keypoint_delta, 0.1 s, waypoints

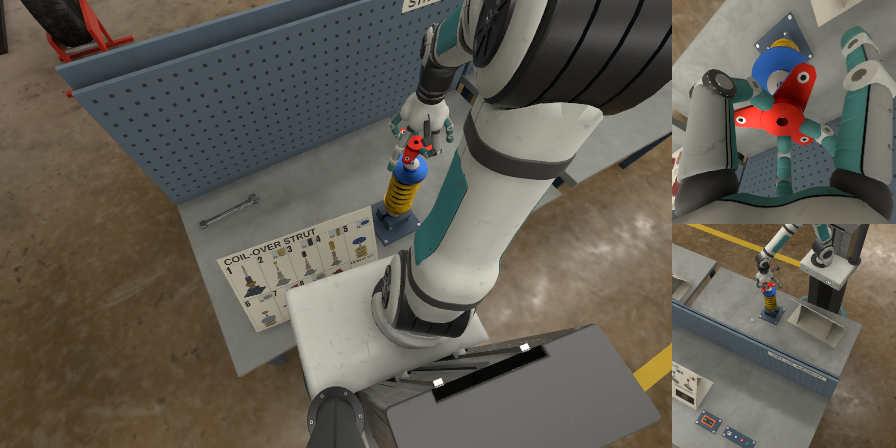R 199 600 520, 2 100 -1, -49 2 87, 41, tips 0 -31 133, 89 -29 145, 16 21 132, -16 23 132, -89 -29 145. Base. Head -19 64. Camera 982, 0 90 44, 100 0 0

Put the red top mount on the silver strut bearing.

R500505488494500513508499487t500506497i500500500m497496498r503494497l499500500 B500500500 E500499
